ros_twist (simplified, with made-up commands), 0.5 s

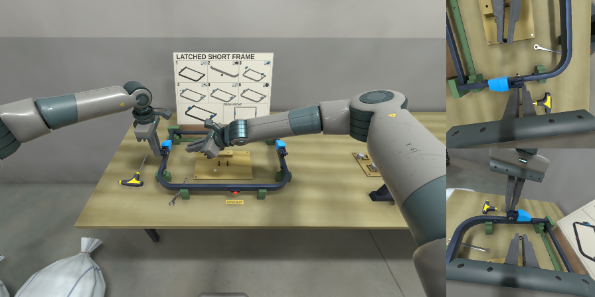R 672 136 102, 32 74 -59, 95 -29 15, 9. L 659 269 89, 0 0 -100, -100 0 0, 8. Base. Head 0 45. Camera 138 1 638, 70 0 -71, 0 -100 0

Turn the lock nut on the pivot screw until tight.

right_twist: {linear: {x: -0.016, y: 0.052, z: -0.014}, angular: {x: 0.83, y: 0.07, z: 0.41}}
right_gripper: {position: 0.000}
left_twist: {linear: {x: 0.000, y: 0.000, z: 0.000}, angular: {x: 0.00, y: 0.00, z: 0.00}}
left_gripper: {position: 0.000}
cmd_vel: {linear: {x: 0.000, y: 0.000}, angular: {z: 0.000}}
head: {pan: 0.00, tilt: 0.00}
